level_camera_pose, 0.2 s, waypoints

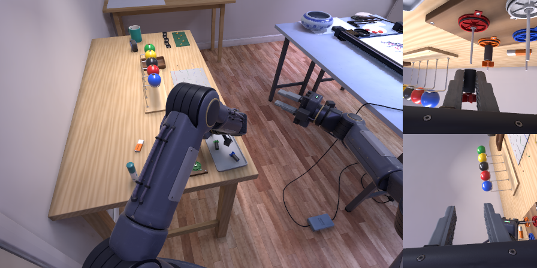R 274 477 621, -76 0 65, 0 100 -1, 36. L -48 628 633, -74 50 45, -53 0 -85, 15. Camera 723, 0 73 69, 100 0 0
R569619405424500565500600499036 L488657408426550545447500415015

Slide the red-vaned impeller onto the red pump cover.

L488659408426550546447499415000
